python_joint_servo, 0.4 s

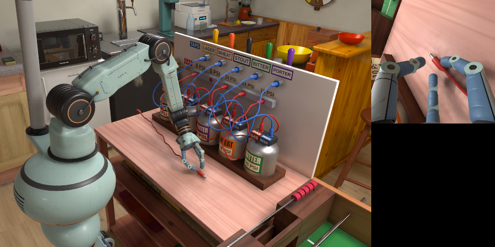R joints -5 60 100 -65 56 -26, 439 -149 43, -13 -76 -63, -3 64 -77, 31, tips 0 -24 146, 21 12 146, -20 12 146. Torso joints 311. Base. Camera -334 -948 844, 57 67 -47, 77 -64 3
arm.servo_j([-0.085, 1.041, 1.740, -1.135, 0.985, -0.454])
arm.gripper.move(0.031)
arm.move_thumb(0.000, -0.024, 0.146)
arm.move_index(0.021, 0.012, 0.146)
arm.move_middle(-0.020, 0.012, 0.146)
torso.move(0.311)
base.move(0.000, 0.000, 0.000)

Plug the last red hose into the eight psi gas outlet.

arm.servo_j([-0.065, 1.103, 1.703, -1.167, 0.967, -0.429])
arm.gripper.move(0.018)
arm.move_thumb(0.000, -0.017, 0.145)
arm.move_index(0.012, 0.007, 0.143)
arm.move_middle(-0.012, 0.006, 0.143)
